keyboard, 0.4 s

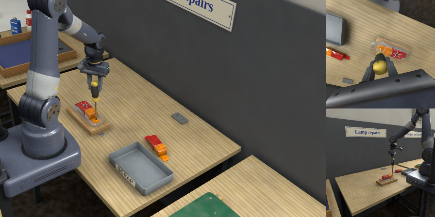R -218 912 1426, 0 100 1, -97 0 25, 31. Base. Camera 1136, 4 57 82, 100 -8 0

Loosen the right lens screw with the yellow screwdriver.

> a2 s2 q51 x10
